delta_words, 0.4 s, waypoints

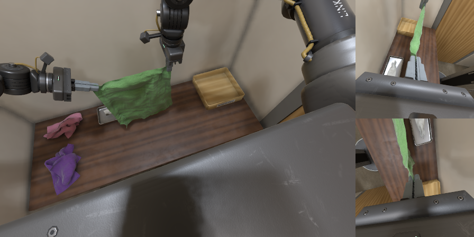R -35 453 462, -12 99 6, -33 -10 94, 2. L -307 460 368, 81 52 28, 32 1 -95, 2. Base. Camera 820, 0 89 46, 100 0 0

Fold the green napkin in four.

R right 3 down 28 near 2 tipaway 0 open 1 L down 27 near 2 tipaway 0 open 1
